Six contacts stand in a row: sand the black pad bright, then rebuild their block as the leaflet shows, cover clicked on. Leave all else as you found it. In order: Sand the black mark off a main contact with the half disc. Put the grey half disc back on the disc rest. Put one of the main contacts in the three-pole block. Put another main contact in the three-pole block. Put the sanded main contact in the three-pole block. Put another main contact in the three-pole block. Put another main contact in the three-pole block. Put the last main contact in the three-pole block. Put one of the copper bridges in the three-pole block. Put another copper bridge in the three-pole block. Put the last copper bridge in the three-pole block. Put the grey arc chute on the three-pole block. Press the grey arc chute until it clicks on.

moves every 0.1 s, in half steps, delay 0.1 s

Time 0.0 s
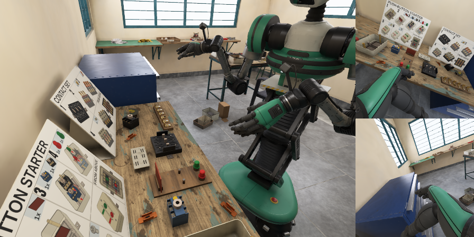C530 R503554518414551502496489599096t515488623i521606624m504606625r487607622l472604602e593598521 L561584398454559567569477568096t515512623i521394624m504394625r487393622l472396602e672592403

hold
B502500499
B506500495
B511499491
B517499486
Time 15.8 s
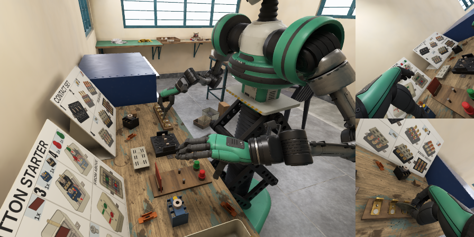C530 R486613464488599506402488517000t514540623i521552624m504552624r490543556l478542551e556592530 L517589342447584514581554479096t515512623i521394624m504394625r487393622l472396602e638579356

R503504523
R500504506
R500506489
R498506479
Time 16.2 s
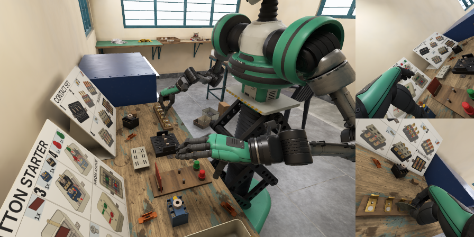C530 R487613467488599505402488517000t514540623i521552624m504552624r490543556l478542551e557591533 L518589342447584514581554478096t515512623i521394624m504394625r487393622l472396602e638579356

R498506479
R500506494
R500506511
R502504521
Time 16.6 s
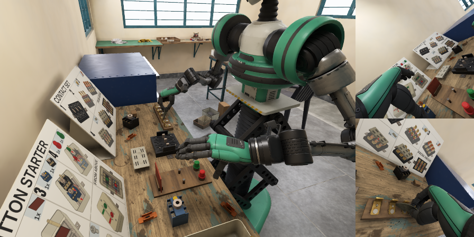C530 R486613464488599506402488517000t514540623i521552624m504552623r490543556l478542551e556593529 L518589342447584514581554478096t515512623i521394624m504394625r487393622l472396602e638579356

R504504522
R500504506
R499504487
R497506477
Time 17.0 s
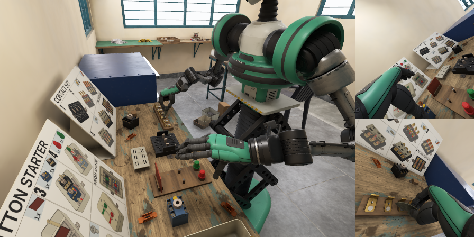C530 R487613467488599505402488517000t514540623i521552624m504552624r490543556l478542551e558591532 L518589342447584514581554478096t515512623i521394624m504394625r487393622l472396602e638579356

R498506479
R500506494t503521491m501491495
R503506512
R503504523
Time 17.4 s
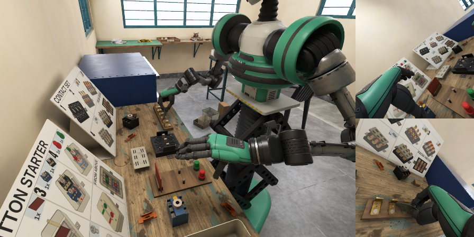C530 R486613464488599506402488517000t514540623i521552624m504552623r490543556l478542551e556593529 L518589342447584514581554479096t515512623i521394624m504394625r487393622l472396602e638579356

R503504523
R500504506
R499504487
R497506477
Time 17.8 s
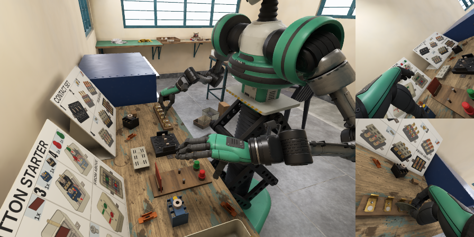C530 R487613467488599505402488517000t514540623i521552624m505552624r490543556l478542551e558591532 L518589342447584514581554478096t515512623i521394624m504394625r487393622l472396602e638579356

R497506477
R500506494
R503506512
R503504523
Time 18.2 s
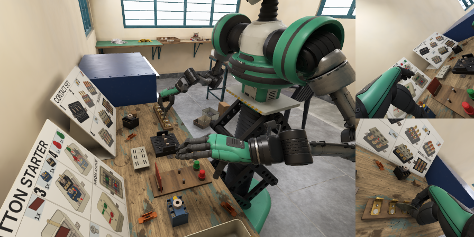C530 R486613464488599506402488517000t513540623i521552624m505552624r490543556l478542551e557593529 L518589342447584514581554479096t515512623i521394624m504394625r487393622l472396602e638579356

R502504521
R500504506
R500504489
R497506477
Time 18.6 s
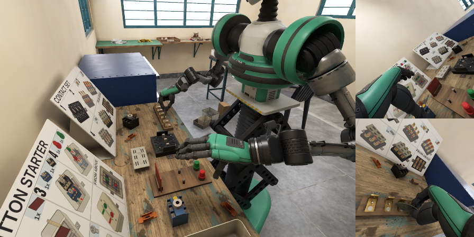C530 R487613467488599505402488517000t514540623i521552624m505552624r490543556l478542551e558591532 L518589342447584514581554478096t515512623i521394624m504394625r487393622l472396602e638579356

R497506477
R500506494
R503506512
R504504522
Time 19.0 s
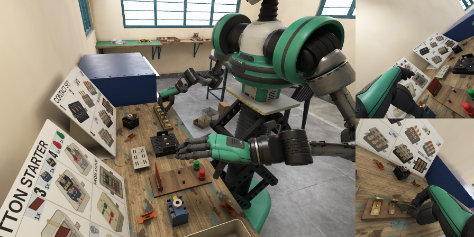C530 R486613464488599506402488517000t513540623i521552624m505552624r490543556l478542551e557593529 L518589342447584514581554479096t515512623i521394624m504394625r487393622l472396602e638579356

R504504520
R500504506
R498504490
R497506477
